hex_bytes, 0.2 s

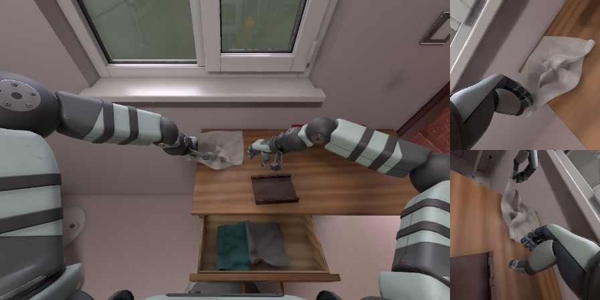R 123 529 390, -1 100 -1, -71 0 70, 40, tips 12 13 104, 17 65 105, 3 66 105, -10 66 102. L -119 527 413, -1 100 0, -10 -1 -100, 0, tips 13 -39 102, 16 -50 105, 3 -48 104, -11 -45 102. Base. Head 0 50. Camera 1420, 0 77 64, 100 0 0

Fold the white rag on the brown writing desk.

8008008008008008008168008008008008008008008008008008008007FC85E6F6800800800FFF800800800800800800800800800800800800800800800800800
